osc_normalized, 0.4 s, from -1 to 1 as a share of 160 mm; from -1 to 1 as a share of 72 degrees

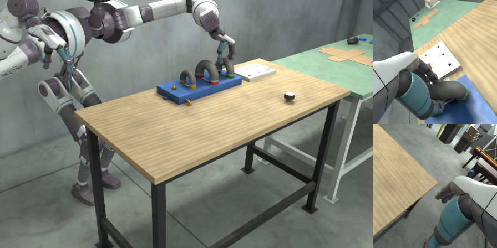R 461 -518 1129, 0 0 -100, 100 0 0, 119, tips 21 -14 152, 30 130 154, 6 130 155. L 722 366 973, -2 -1 -100, -30 -95 1, 36, tips 22 -31 153, 34 -87 155, 9 -87 154. Base. Camera 1589 -1395 1640, -47 74 -48, 84 54 2

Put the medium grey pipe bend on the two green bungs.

[0.000, 0.000, 0.000, 0.000, 0.000, 0.000, -1.00, 0.000, 0.000, 0.000, 0.000, 0.000, 0.000, 0.000, 0.000, 0.000, -0.001, 0.001, -0.015, 0.000, 0.000, 0.000, 0.36, -0.017, 0.175, 0.045, 0.010, -0.095, 0.020, 0.005, -0.087, 0.026, 0.000, 0.000, 0.000]
